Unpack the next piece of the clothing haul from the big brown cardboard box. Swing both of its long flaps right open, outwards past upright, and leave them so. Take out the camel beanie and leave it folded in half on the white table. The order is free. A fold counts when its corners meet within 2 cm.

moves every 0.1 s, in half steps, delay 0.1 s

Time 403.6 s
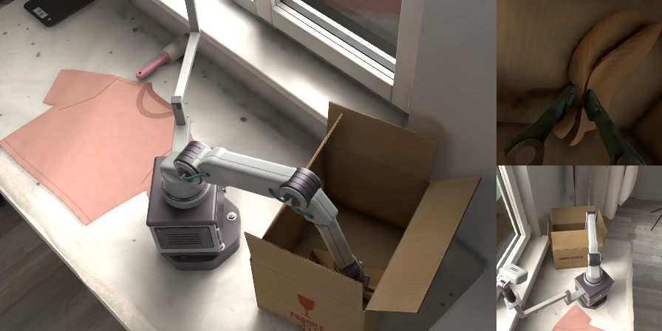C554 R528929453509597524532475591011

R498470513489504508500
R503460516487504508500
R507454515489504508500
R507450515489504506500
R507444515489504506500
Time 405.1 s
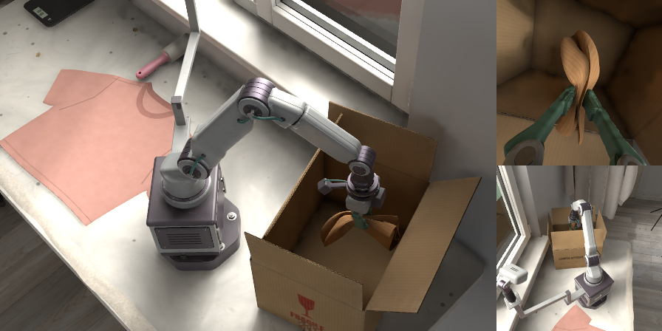C554 R534864466508600498542499591011

R502396500496496487500
R504396499496496487500
R504396501496494487500
R503396506493494485500
R501396514493492481500
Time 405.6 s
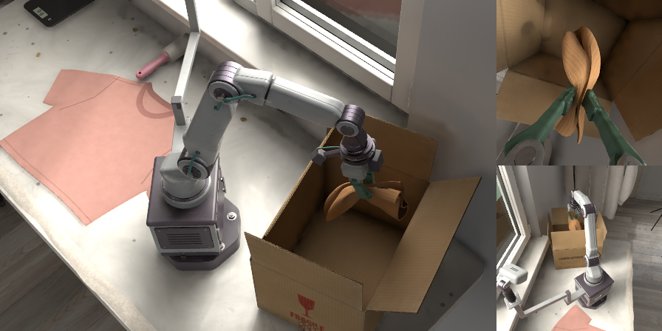C554 R534834466521597494537498593011

R496398521492488477500
R493400530489484474500
R494404534489482474500
R494418532492484477500
R494440525493488481500
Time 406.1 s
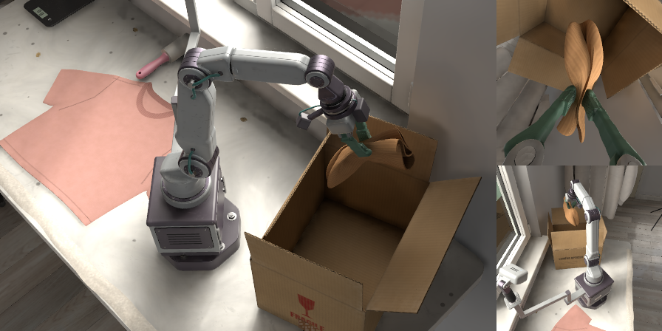C554 R532808474544589490525499597010

R499466514
hold
R500500500
R500502500500498498500
hold
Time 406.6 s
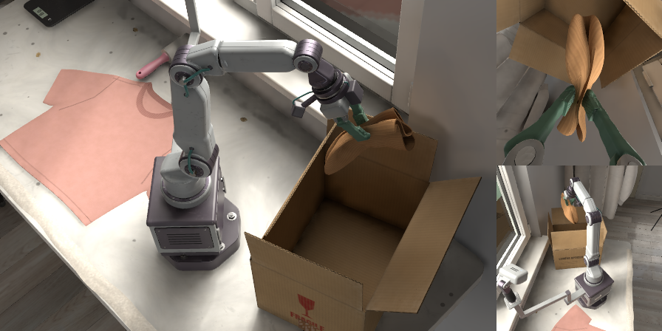C554 R532803476549587489522500598010

R500500500500498500500
hold
hold
hold
hold
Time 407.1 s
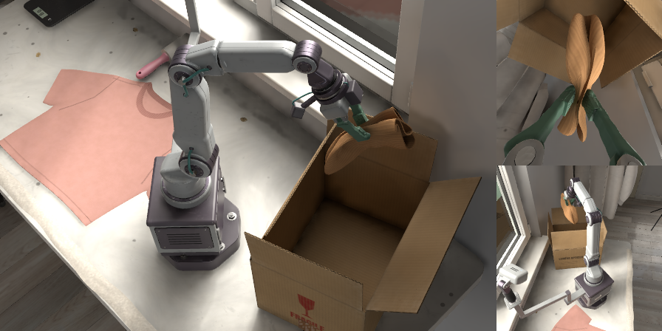C554 R532803476549587489522500598010

hold
hold
hold
hold
hold
